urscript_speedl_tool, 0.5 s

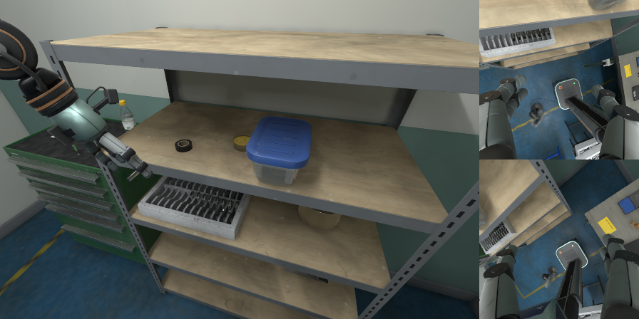R 388 207 54, 3 93 36, 66 26 -70, 126, tips 0 -75 146, 12 74 147, -12 74 147. L -224 260 340, 36 92 15, 80 -22 -56, 102, tips 0 61 146, 12 -58 147, -12 -58 147. Camera 425, 0 58 81, 100 0 0

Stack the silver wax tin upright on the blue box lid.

speedl(in_tool([0.002, 0.000, 0.001, 0.00, 0.00, 0.00]), a=5) # right
rq_move(0) # right
set_thumb([0.000, 0.000, 0.000]) # right
set_index([0.000, 0.000, 0.000]) # right
set_middle([0.000, 0.000, 0.000]) # right
speedl(in_tool([0.173, -0.072, 0.116, -0.40, 0.74, 0.58]), a=5) # left
rq_move(48) # left
set_thumb([0.000, 0.007, -0.001]) # left
set_index([0.000, -0.004, -0.002]) # left
set_middle([0.000, -0.004, -0.002]) # left
